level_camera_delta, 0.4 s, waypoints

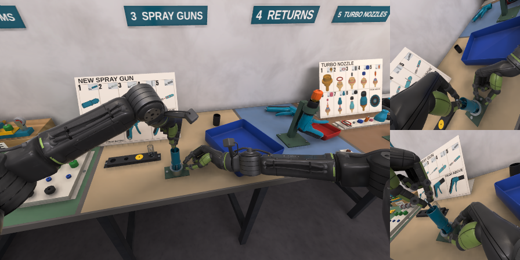R -29 457 426, -86 48 -16, -19 0 98, 4, tips 15 33 124, 16 60 125, 6 44 74, -10 40 66, -21 40 59. L -68 364 435, -1 100 1, -29 0 -96, 0, tips 15 -38 125, 16 -56 126, 7 -44 67, -10 -42 60, -21 -40 54. Base. Head -11 35. Camera 1283, 0 58 81, 100 0 0

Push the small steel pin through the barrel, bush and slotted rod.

R500500499500500500501t500501500i500500500m500500499r500500500l499500500 L500499500500488500500t500494498i501506498m500499500r500500500l500500500 B500500500
